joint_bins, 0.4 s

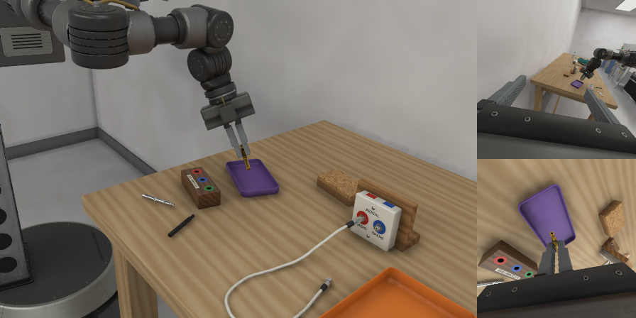R joints 59 83 -60 104 -82 -27 -139, 436 -647 82, 24 -34 -91, 87 -34 35, 8. L joints 51 38 -41 144 -41 -28 -92, 447 23 318, 42 -90 -7, -91 -42 -3, 110. Torso joints 691. Camera -9 -1475 529, 42 79 -45, 89 -45 3

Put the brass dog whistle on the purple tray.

215 106 17 111 126 128 96 2 127 128 128 128 128 128 127 255 129
